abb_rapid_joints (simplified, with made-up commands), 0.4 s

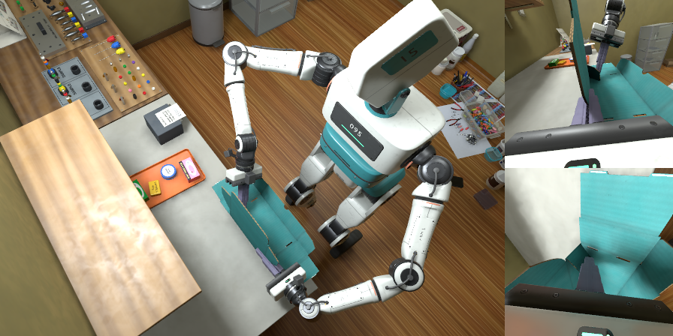R joints 92 49 -117 113 -117 31 -11, 498 -97 840, 39 48 -79, -92 11 -39, 0. L joints 59 36 -78 58 -30 65 -102, 544 71 857, -1 -95 -31, -100 1 0, 3. Torso joints 341. Base. Camera 807 281 2120, -31 -34 -89, -80 60 4
T_ROB_R: MoveAbsJ [92.3,48.7,-116.6,113.1,-117.0,30.7,-11.2], v10, fine, tool0;
T_ROB_R: g_MoveTo 0.0;
T_ROB_L: MoveAbsJ [59.5,35.8,-77.8,58.0,-29.6,64.7,-101.9], v10, fine, tool0;
T_ROB_L: g_MoveTo 2.6;
Set_torso [341.3];
Set_base [0.0,0.0,0.0];

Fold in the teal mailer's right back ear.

T_ROB_R: MoveAbsJ [92.1,43.3,-116.3,107.2,-113.6,29.2,-12.3], v80, fine, tool0;
T_ROB_R: g_MoveTo 0.1;
T_ROB_L: MoveAbsJ [59.2,35.7,-77.8,57.9,-29.6,64.3,-102.4], v10, fine, tool0;
T_ROB_L: g_MoveTo 0.1;
